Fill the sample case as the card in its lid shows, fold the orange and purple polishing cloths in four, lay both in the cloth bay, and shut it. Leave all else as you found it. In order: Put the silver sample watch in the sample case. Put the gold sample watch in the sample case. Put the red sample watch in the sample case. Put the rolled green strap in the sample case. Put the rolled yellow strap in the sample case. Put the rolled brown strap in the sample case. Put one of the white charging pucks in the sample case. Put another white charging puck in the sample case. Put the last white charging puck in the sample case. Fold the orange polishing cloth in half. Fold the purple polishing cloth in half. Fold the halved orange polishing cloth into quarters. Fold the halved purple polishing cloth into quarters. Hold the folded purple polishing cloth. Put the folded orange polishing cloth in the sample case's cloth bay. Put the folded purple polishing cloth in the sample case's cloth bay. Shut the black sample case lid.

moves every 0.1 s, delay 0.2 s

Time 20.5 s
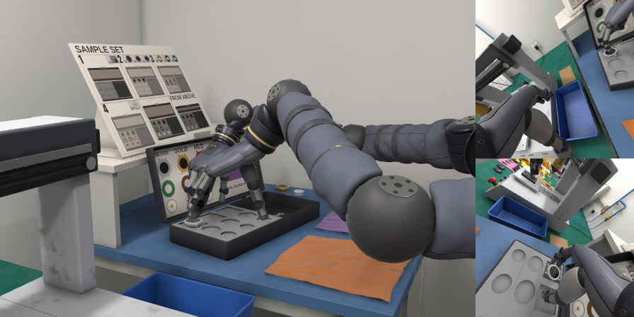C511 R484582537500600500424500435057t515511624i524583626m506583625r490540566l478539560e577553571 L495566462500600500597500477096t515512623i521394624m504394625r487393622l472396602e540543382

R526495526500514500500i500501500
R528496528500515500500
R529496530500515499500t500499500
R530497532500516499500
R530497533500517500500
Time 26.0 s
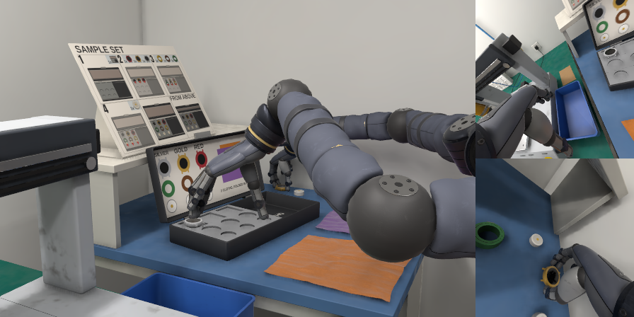C511 R534603649510599507446500584041t515518625i524575626m506574625r490540566l478539560e610545583 L495566462500600500597500477096t515512623i521394624m504394625r487393622l472396602e540543382

Rt500499500i500493500m500501500
Rt500504499i499497499m500498499
Rt501512498i499496499m500495499r500500498l501500498
Rt501516497i499495498m500493498r500500497
Rt501512498i499496499m500496499r500500497l501500497
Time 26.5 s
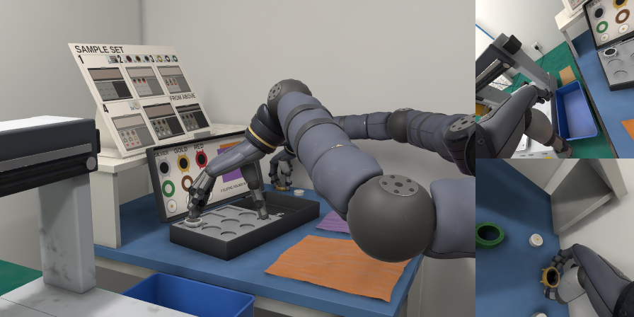C511 R534603649510599507446500584038t515518624i524571626m506572625r490540566l479539559e610545583 L495566462500600500597500477096t515512623i521394624m504394625r487393622l472396602e540543382

Rr500500497
Rr500500497l501500497
Ri500495499r500500497
hold
R500498500r500500497l500500498
R500488499
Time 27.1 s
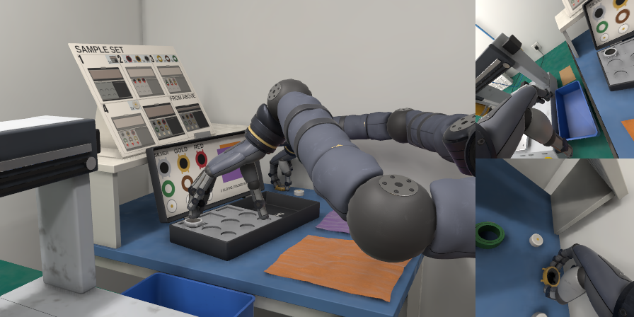C511 R534603649510599507446500584037t515519624i524571625m506572625r490540560l480539555e610545583 L495566462500600500597500477096t515512623i521394624m504394625r487393622l472396602e540543382

R499478498500499500500
R500475496500496500500r499501498l500501499
R501478492500493500500
R503480485500490500500
R506482477500488500500t500510498r500502499l500501499
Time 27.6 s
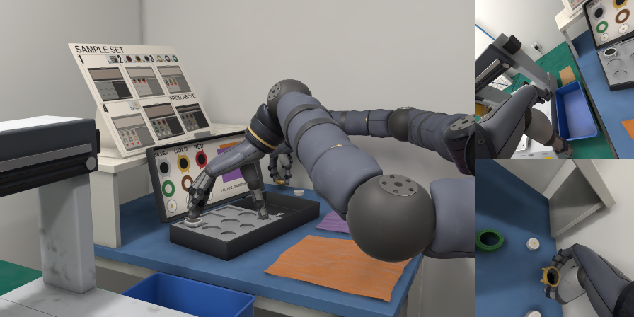C511 R534595648510599507443500582037t515520624i524571625m506572625r490540557l479540552e612543583 L495566462500600500597500477096t515512623i521394624m504394625r487393622l472396602e540543382

R509483467500486500500
R511483459500485500500e535483498
R511485452499484500500t501512498i499494499m500494498r500501499
R510487447499484500500t501514498m500493498
R507490444499483500500i499493499
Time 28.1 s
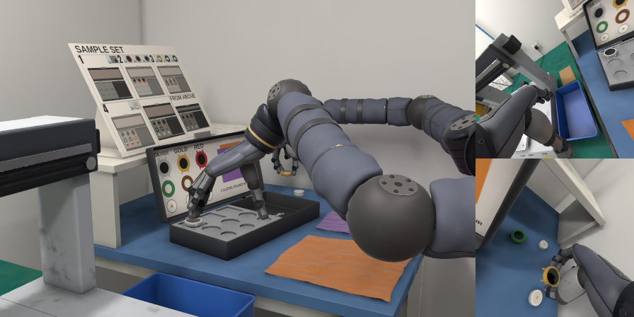C511 R538586632508599510425500566037t515520624i524571625m506572625r490542556l478541551e629534582 L495566462500600500597500477096t515512623i521394624m504394625r487393622l472396602e540543382

R503491445499483500500
R497494449499482500500t501514497
R490496453499481500500
R482497455499481500500
R476498456499481500500t501512498i499494499
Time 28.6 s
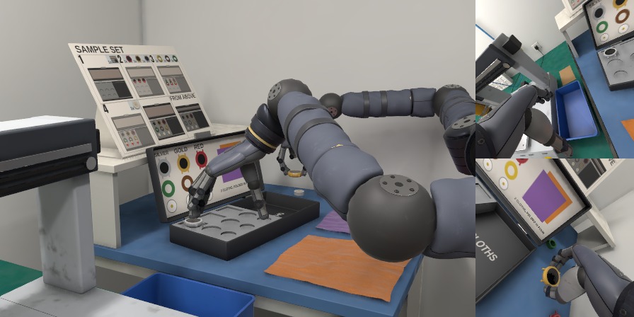C511 R539581604505599512408500539036t515520624i524571626m506572625r490543556l478541551e638529580 L495566462500600500597500477096t515512623i521394624m504394625r487393622l472396602e540543382

R471498458500481500500t501510499i499495499m500495499
R468498459500481500500
R466499460499482500500
R466499462499482500500t501510498
R466500463500483500500
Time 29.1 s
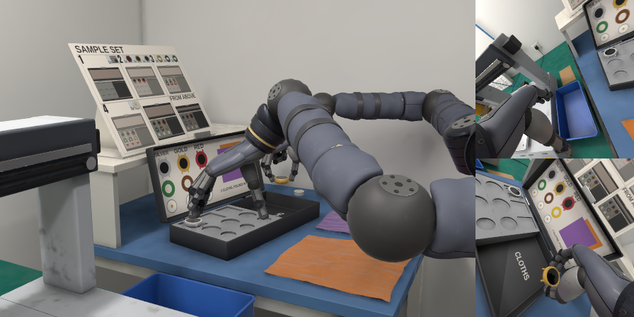C511 R524580582501599513400500505037t515520625i524571626m506572625r490543556l478541551e626535582 L495566462500600500597500477096t515512623i521394624m504394625r487393622l472396602e540543382

R467500463500484501500
R466501463500486501500
R465502463500487500500
R465504465500487500500
R466506468500488501500
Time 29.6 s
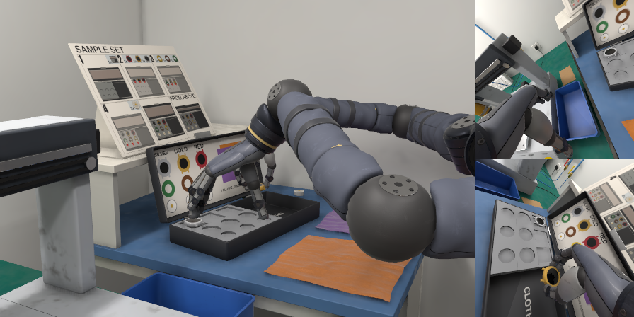C511 R506581562497599512403500476037t516520624i524571626m506572625r490543556l478541551e604546582 L495566462500600500597500477096t515512623i521394624m504394625r487393622l472396602e540543382

R469507472500489501500e465513488
R471507477500489500500e467509487
R475508483500490500500
R479509488500491501500
R483513493500494501500t500510498
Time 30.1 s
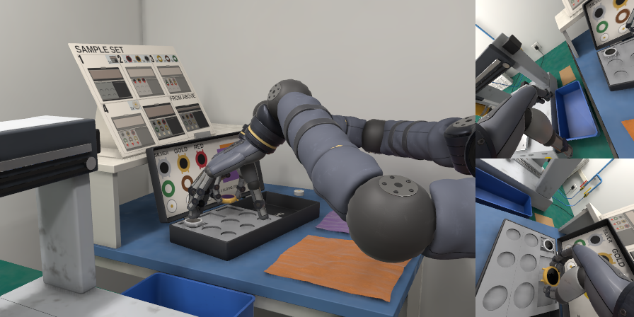C511 R488584547495599511410500456037t516520624i524571626m506572625r490543556l478541551e585553575 L495566462500600500597500477096t515512623i521394624m504394625r487393622l472396602e540543382

R487515497500497500500
R493511499500499500500
hold
R500500500
hold
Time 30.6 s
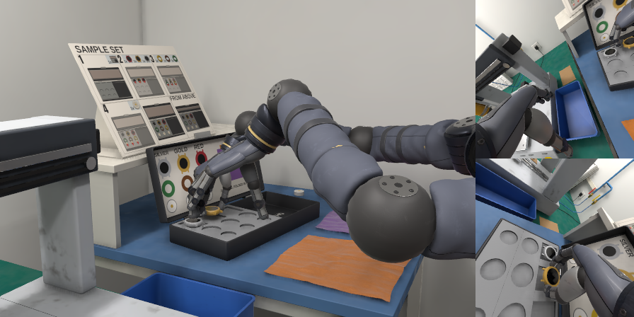C511 R481591545494599510414500449037t515520624i524571626m506572625r490543556l478541551e580555572 L495566462500600500597500477096t515512623i521394624m504394625r487393622l472396602e540543382

hold
R501501500
R502503500
R502504501
R502504501500499500500
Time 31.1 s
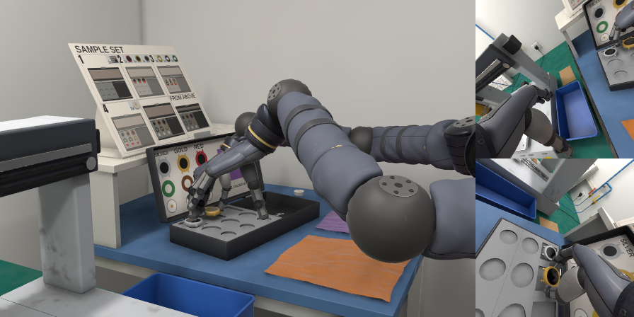C511 R482591545494599510414500449037t515520624i524571626m506572625r490543556l478541551e580556572 L495566462500600500597500477096t515512623i521394624m504394625r487393622l472396602e540543382

hold
hold
hold
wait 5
Rt500506499i500498499m500497499
Rt500501500i500499500m500499500
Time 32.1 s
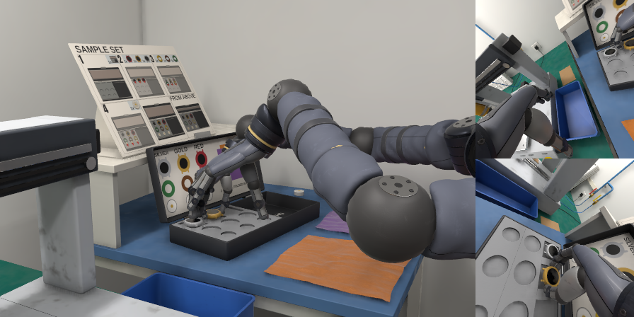C511 R482592545494599510414500448037t515520624i524571626m506572625r490543556l478541551e581556573 L495566462500600500597500477096t515512623i521394624m504394625r487393622l472396602e540543382

Rt500499500i500501500m500501500
Rt500498500i500503500m500503500
Rt500497500i500504500m500504500
Rt500498500i500505500m500504500r500499502l500499502
Rr500499503l500499503
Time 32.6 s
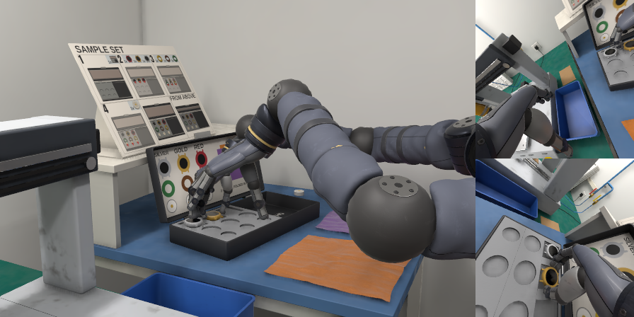C511 R482592545494599510414500448043t515517624i524574626m506575625r490543556l478541551e581556573 L495566462500600500597500477096t515512623i521394624m504394625r487393622l472396602e540543382

Rr500498507l501497504
Rl501499505
Rr500500504
Rr500500503l500501503
Rl500500502
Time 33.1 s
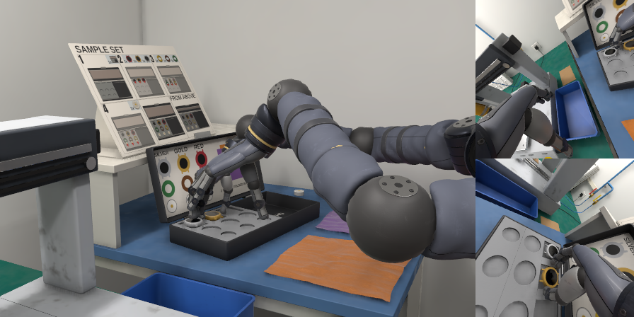C511 R482592545494599510414500448046t515516624i524577626m506577625r490540563l479539557e581556573 L495566462500600500597500477096t515512623i521394624m504394625r487393622l472396602e540543382

Rr500500502
R500495499t500499500i500501500m500501500
R501485499
R505479500500503500500t500498500i500502500m500502500
R510480502500508500500t500498500m500502500
R518485507500511500500t500497500i500503500m500503500
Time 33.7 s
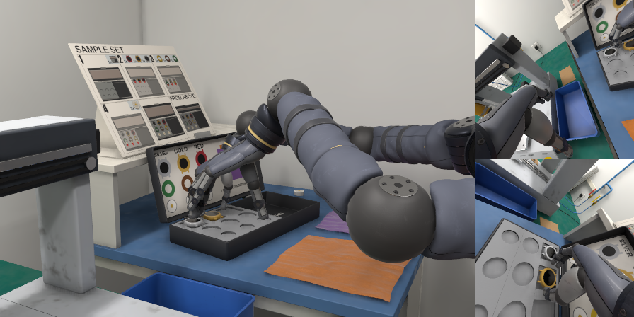C511 R483587545494599510414500450049t515515624i524579626m507579625r490541566l479539559e581554573 L495566462500600500597500477096t515512623i521394624m504394625r487393622l472396602e540543382

R527487513499513500500
R535490518499515499500t500497500i500503500m500503500
R539492521499515499500
R539495523499516499500
R536498525499517500500
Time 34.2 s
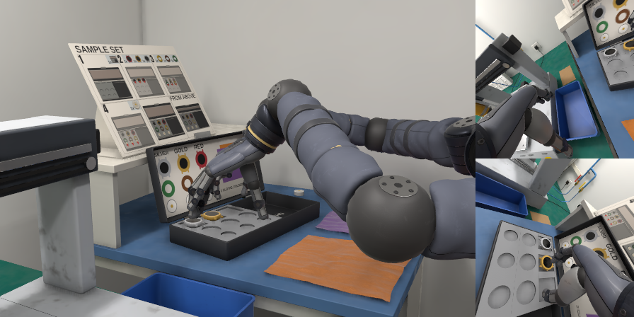C511 R498581552497599511404500472056t515511624i524582626m507583625r490541566l479539559e596549580 L495566462500600500597500477096t515512623i521394624m504394625r487393622l472396602e540543382

R533500526499517500500t500499500
R533500528499517500500
R533499531500518499500
R533500533500519499500
R533500534500519500500
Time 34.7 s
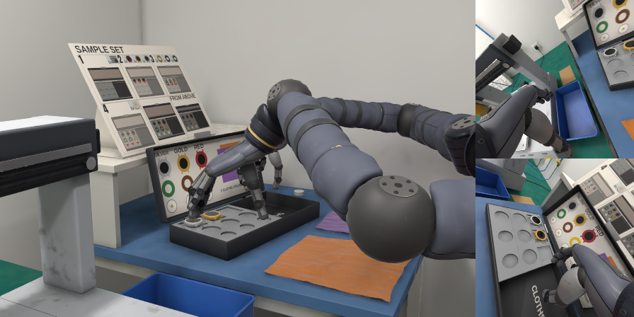C511 R517580567500600510400499504058t515510624i524583626m507583625r490541566l479539559e618539583 L495566462500600500597500477096t515512623i521394624m504394625r487393622l472396602e540543382

R533500535499519500500e534485496
R532500536499519500500i500501500m500501500
R531500537500520500500
R530500536500519499500
R528499535500519499500
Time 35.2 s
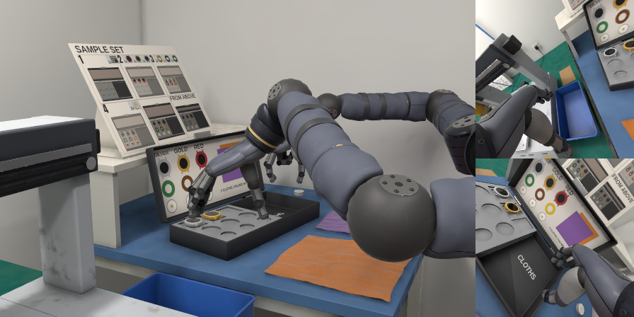C511 R534580586503600508408499539058t515510624i524583626m507584625r490541566l479539559e636531581 L495566462500600500597500477096t515512623i521394624m504394625r487393622l472396602e540543382

R527501534500519500500
R526503533500519500500
R524506531500518500500
R523508530500518499500
R522510529500517499500e506500498
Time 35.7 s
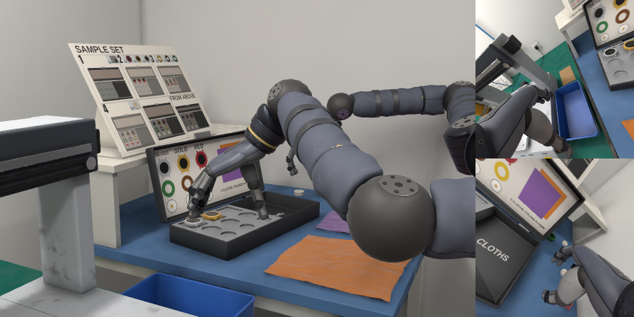C511 R549582603505600506427500568058t515510624i524584626m507584625r490541566l479539559e644526577 L495566462500600500597500477096t515512623i521394624m504394625r487393622l472396602e540543382

R521511529501516500500
R519512527501516500500
R518512526500515500500
R516512524500514500500
R515512522500513500500
